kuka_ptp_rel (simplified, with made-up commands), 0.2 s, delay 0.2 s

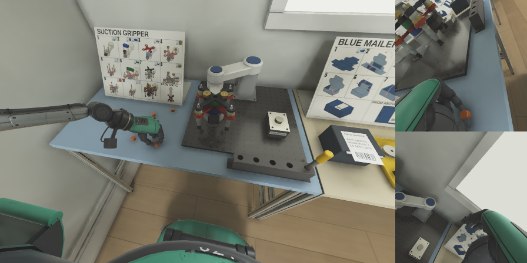R joints 117 44 -53 94 77 -115 42, 478 -213 498, 0 -1 -100, 100 0 0, 96, tips 15 -12 123, 21 106 124, 4 106 125, -13 107 122, -28 104 102. L joints 105 81 -124 117 102 -32 -39, 408 245 4, 1 0 -100, -49 87 -1, 4, tips 15 -32 124, 16 -59 125, 7 -44 71, -10 -40 62, -21 -39 56. Torso joints 228. Base. Head 11 45. Camera 140 16 479, 59 14 -80, 19 -98 -3

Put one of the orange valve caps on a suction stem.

R: PTP_REL {A1 -0.03, A2 -0.02, A3 -0.03, A4 -0.07, A5 -0.04, A6 0.05, A7 -0.05}
L: PTP_REL {A1 2.99, A2 1.37, A3 4.04, A4 2.17, A5 0.52, A6 -5.98, A7 3.40}
L: GRIP(0.0)
L: SET_middle({middle_x 0.0, middle_y -0.1, middle_z -1.0})
L: SET_ring({ring_x 0.1, ring_y 0.1, ring_z -1.0})
L: SET_little({little_x -0.5, little_y -0.1, little_z -1.5})
